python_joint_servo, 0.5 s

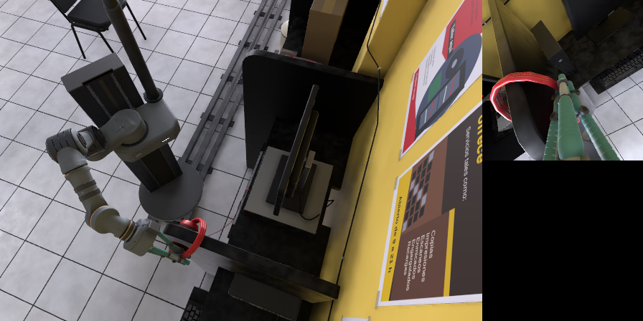R joints 78 -73 30 90 56 37 -104, 680 -62 337, 66 43 -62, 60 -79 10, 12. Torso joints 784. Base. Camera 932 36 1369, -39 23 -89, 56 83 -4
arm.servo_j([1.366, -1.280, 0.527, 1.574, 0.980, 0.645, -1.813])
arm.gripper.move(0.012)
torso.move(0.784)
base.move(0.000, 0.000, 0.000)

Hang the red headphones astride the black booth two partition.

arm.servo_j([1.359, -1.281, 0.524, 1.582, 0.964, 0.635, -1.808])
arm.gripper.move(0.030)
